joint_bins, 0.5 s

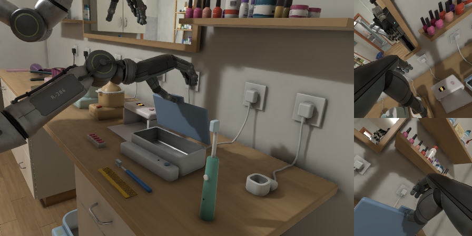R joints 9 12 110 -19 -38 29, 714 -356 213, 72 -15 -67, 66 -14 74, 49, tips 18 22 148, 25 90 149, 5 89 149, -15 91 145, -33 93 130. L joints 62 -17 91 -20 -114 16, 708 -41 408, 0 0 -100, -100 0 0, 114, tips 18 13 147, 25 -124 148, 5 -124 149, -15 -125 145, -33 -123 122. Torso joints 820. Camera 213 -953 370, 61 73 -30, 78 -62 6

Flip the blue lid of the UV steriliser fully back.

144 128 106 124 133 133 108 128 128 128 128 128 128 128 128 128 128 128 128 128 128 128 128 128 128 128 128 128 255 128 128 128 128 128 128 128 128 128 128 128 128 128 128 128 128
